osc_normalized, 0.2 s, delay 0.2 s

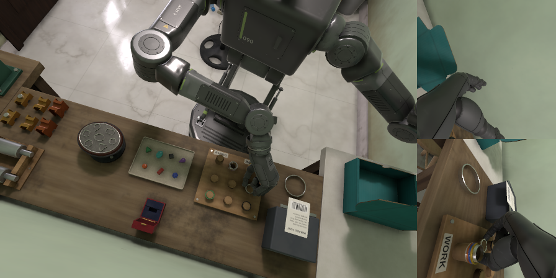R 489 187 27, 50 -11 -86, 26 97 3, 12, tips 15 27 125, 15 65 125, 6 43 71, -10 40 63, -21 39 57. L 358 385 378, 85 -51 10, -51 -77 38, 96, tips 15 12 123, 21 -106 124, 4 -106 125, -13 -107 122, -28 -104 102. Camera 686 82 685, -38 -11 -92, -48 87 9

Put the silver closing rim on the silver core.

[0.002, 0.000, 0.017, 0.000, 0.000, 0.000, 1.00, 0.000, 0.000, 0.000, 0.000, 0.000, 0.000, 0.000, 0.000, 0.000, 0.000, 0.000, 0.000, 0.000, 0.000, 0.000, 0.000, 0.000, 0.000, 0.000, 0.000, 0.000, -1.00, 0.000, 0.000, 0.000, 0.000, 0.000, 0.000, 0.000, 0.000, 0.000, 0.000, 0.000, 0.000, 0.000, 0.000, 0.000]
